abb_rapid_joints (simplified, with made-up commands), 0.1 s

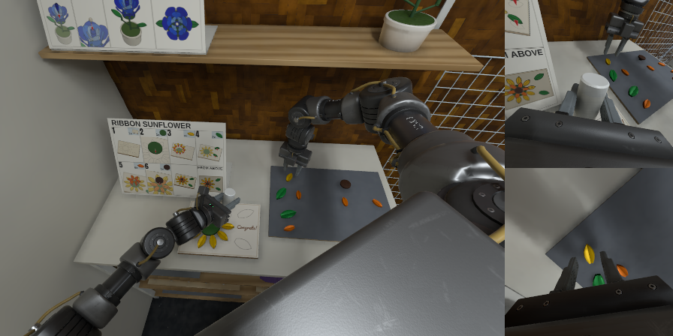R joints 71 45 -105 67 -58 -2 -7, 531 -453 57, 0 0 -100, -86 -51 0, 41. L joints 33 5 -69 74 -16 -13 33, 506 -175 103, 35 -84 -42, -92 -38 0, 36. Torso joints 865. Base. Head -29 51. Camera 116 -39 775, 54 -31 -78, -49 -87 0
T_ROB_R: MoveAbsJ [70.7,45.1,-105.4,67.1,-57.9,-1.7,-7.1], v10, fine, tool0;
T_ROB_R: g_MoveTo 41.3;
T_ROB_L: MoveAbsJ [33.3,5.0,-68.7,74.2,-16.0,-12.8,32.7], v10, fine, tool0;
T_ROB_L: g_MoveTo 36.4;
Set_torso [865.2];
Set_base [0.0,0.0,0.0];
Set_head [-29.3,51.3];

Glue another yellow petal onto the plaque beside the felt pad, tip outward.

T_ROB_R: MoveAbsJ [70.6,45.1,-105.5,66.6,-57.6,-1.7,-7.5], v40, fine, tool0;
T_ROB_L: MoveAbsJ [33.3,4.8,-68.7,74.0,-15.9,-12.8,32.6], v20, fine, tool0;
T_ROB_L: g_MoveTo 27.0;
Set_base [0.0,-0.1,0.0];
Set_head [-29.2,51.3];
